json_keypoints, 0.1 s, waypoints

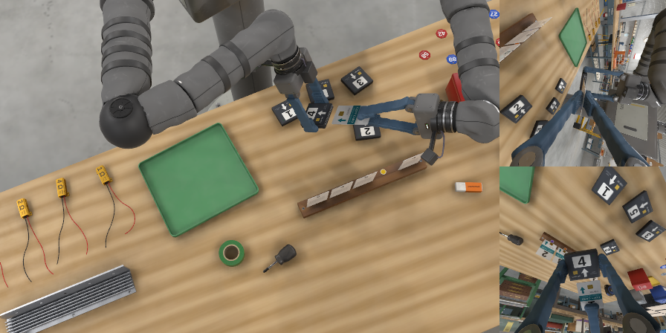R 438 -44 182, 40 14 -90, -60 79 -14, 64. L 521 29 220, -70 -59 -40, -40 -15 91, 0. Camera 889 -385 1257, -36 12 -92, 53 84 -10
{"right": {"points": [389.4, -61.6, 290.6, 462.7, -77.5, 188.0, 412.8, -11.2, 176.3]}, "left": {"points": [604.6, 100.0, 268.2, 517.0, 27.3, 229.0, 524.9, 30.2, 210.9]}}

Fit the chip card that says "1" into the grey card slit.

{"right": {"points": [390.5, -61.7, 290.7, 460.0, -74.2, 186.8, 416.3, -15.1, 177.0]}, "left": {"points": [603.9, 99.7, 267.6, 516.1, 27.0, 228.6, 524.2, 30.0, 210.1]}}
